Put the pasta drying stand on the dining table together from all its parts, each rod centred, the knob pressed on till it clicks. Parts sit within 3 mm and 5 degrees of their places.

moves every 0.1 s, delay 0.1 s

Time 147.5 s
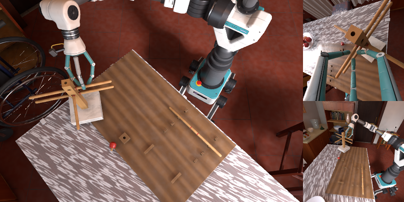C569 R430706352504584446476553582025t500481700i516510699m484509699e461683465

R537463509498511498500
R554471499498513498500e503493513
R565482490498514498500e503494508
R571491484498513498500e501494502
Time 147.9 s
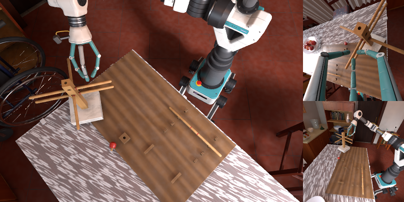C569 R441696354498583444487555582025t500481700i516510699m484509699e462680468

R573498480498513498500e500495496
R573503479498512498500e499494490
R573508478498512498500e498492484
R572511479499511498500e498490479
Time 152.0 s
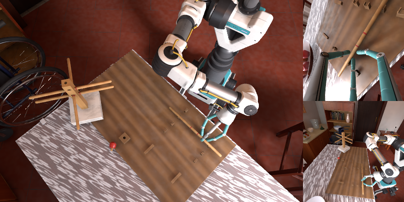C569 R564764307456579457557562555025t500481700i516510699m483508699e515678362

hold
Rm500502501
Rt500505500i496497500m504499501
Rm504499500
Rt500505500i496497500m505498500
Rt500500499i496498500m505498500
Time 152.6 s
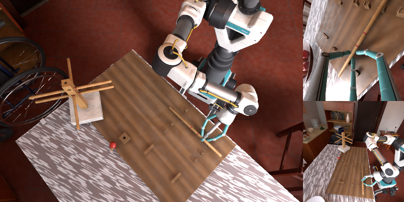C569 R564764307456579457557562555018t500484700i513507699m487507700e515678362

Ri496498500
Ri495497500m505497500
Ri495497500m505497500
Rt500499500m501499499
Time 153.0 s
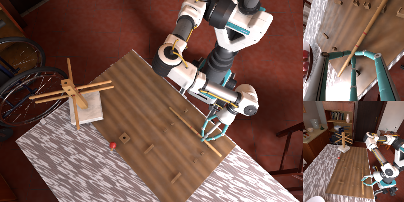C569 R564764307456579457557562555013t500483699i509506700m491506700e516678362

Ri495496499
Rt500502500i497497499m504497499
Rt500508498i491494496m511493496
Rt500513496i486491493m517490493
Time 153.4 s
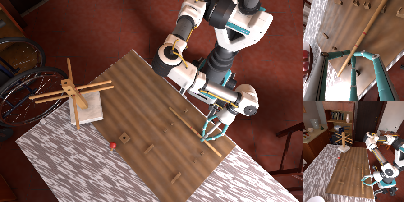C569 R564764307456579457557562555009t500482700i505504700m494504699e516678362

R501494500t500514495i483490491m517490492
R501486500t500514495m517490492
R501478500i484490492
R501474501t500513496
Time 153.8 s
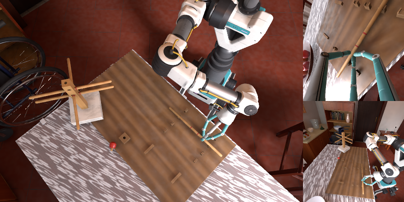C569 R564763307456579457556562555005t500484699i504504699m496503699e515677363

R501478501
R501485500
hold
hold
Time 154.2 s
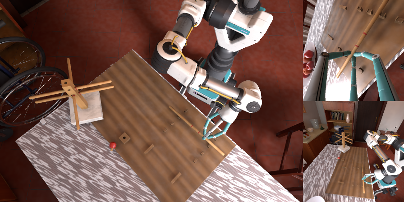C569 R564755307456579457556562555005t500484699i504504699m496504699e515673364

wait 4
R501500501
hold
hold
R497488499500502501500
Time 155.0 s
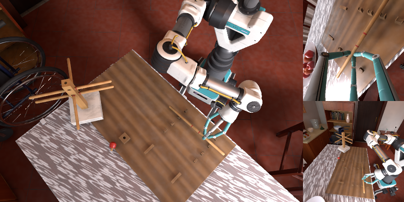C569 R564755307456579457557562555005t500484699i504504699m496504699e515673364

R491475497500504501500
R478464491500506502500
R465459486499507503500
R454460482499508503500
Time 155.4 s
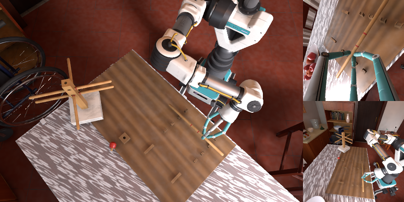C569 R559748305453578459558563552005t500484699i504504699m496504699e512669366

R446463479499508503500e479482519
R442467478499508503500
R440470477499508503500
R439472477499508503500
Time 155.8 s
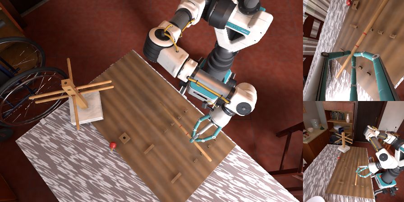C569 R542736298447576462561565546005t500484699i504504699m496504699e505663372

R438473477499507502500
R437475477499507502500
R436476477499507502500
R436477478500507502500
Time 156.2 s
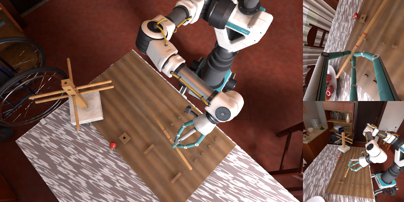C569 R521728290443575467563566540005t500484699i504504699m496504699e499662377

R436478478500507502500
R436478479500506502500
R435478480499506502500
R435478481499506502500
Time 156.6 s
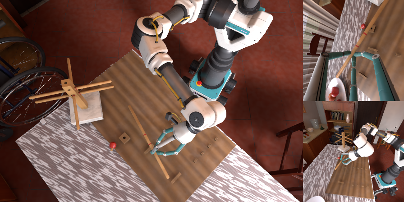C569 R500721283439574472565567536005t500484699i504504699m496504699e497661380

R434478482500506501500
R434479483500507501500
R434479485500507501500
R434479487500507501500
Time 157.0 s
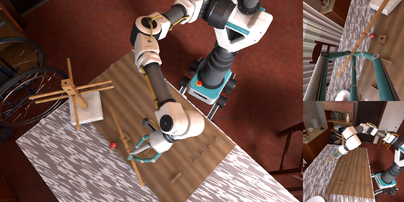C569 R478715277437574477567567531005t500484699i504504699m496504699e497662379

R433479490500507501500
R433479494500507501500
R433479500500507501500
R436480510501507501500
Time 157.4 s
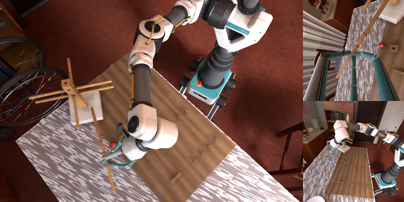C569 R455709273435574482570567526005t500484699i504504699m496504699e501663375

R441481520501507501500
R454486527501506501500
R468490530500505501500
R483494523
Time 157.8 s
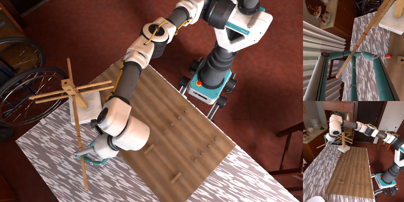C569 R438704278434574488571567522005t500484699i504504699m496503699e502663374

R493497514500502501500
hold
hold
hold
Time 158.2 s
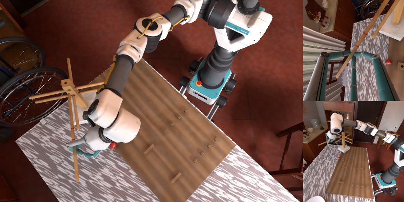C569 R433703283433574490571567520005t500484699i504504699m496503699e497662379

hold
hold
R503498501
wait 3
R502498505501500499500
R502498510
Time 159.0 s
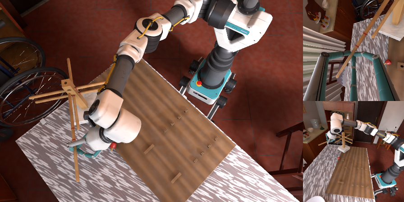C569 R433703283433574490571567520005t500484699i504504699m496504699e497662379

R501498513
R499498516
R497499522
R496498529
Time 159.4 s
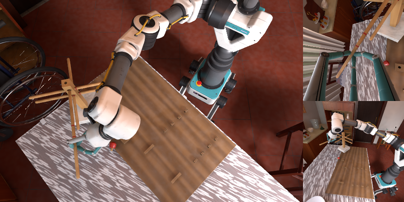C569 R433703287434574490572567520005t500484699i504504699m496504699e492661384

R494498538
R492498545
R491499549
R491499551e470496549
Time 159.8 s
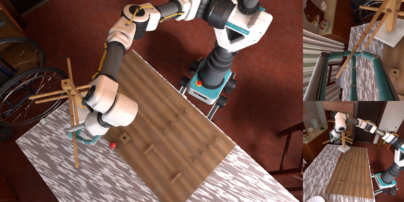C569 R430703297434574490572567520005t500484699i504504699m496504699e484660394

R492499551500500499500
R492499551
R491499551
R491498550
